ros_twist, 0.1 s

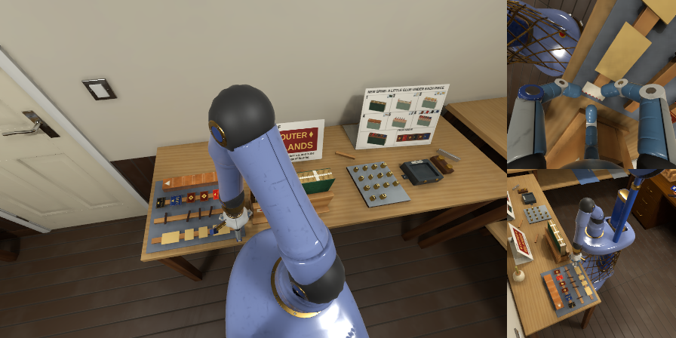R 294 151 833, -1 0 -100, 100 1 -1, 32, tips 0 -24 132, 21 12 133, -21 12 133. Base. Head -10 54. Camera 12 138 1596, 58 -10 -81, -18 -98 0

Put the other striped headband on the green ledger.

twist: {linear: {x: 0.003, y: -0.008, z: -0.049}, angular: {x: 0.00, y: 0.00, z: 0.00}}
gripper: {position: 0.032}
thumb: {thumb_x: 0.000, thumb_y: 0.000, thumb_z: 0.000}
index: {index_x: 0.000, index_y: 0.000, index_z: 0.000}
middle: {middle_x: 0.000, middle_y: 0.000, middle_z: 0.000}
cmd_vel: {linear: {x: 0.000, y: 0.000}, angular: {z: 0.00}}
head: {pan: 0.00, tilt: 0.00}
